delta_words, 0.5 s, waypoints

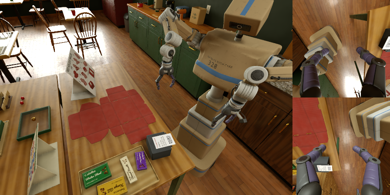R 142 606 804, 5 99 -9, 96 -2 28, 70, tips 0 -48 146, 0 38 147. L 410 620 515, -5 99 9, -96 -2 -29, 72, tips 0 48 146, 0 -40 147. Base. Camera 825, 1 66 75, 100 -2 0

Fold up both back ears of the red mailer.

R left 25 down 62 away 14 tipnear 3 ccw 26 close 39t500520500i500478500 L left 1 down 48 near 19 tipaway 2 ccw 25 close 40t500481500i500523500
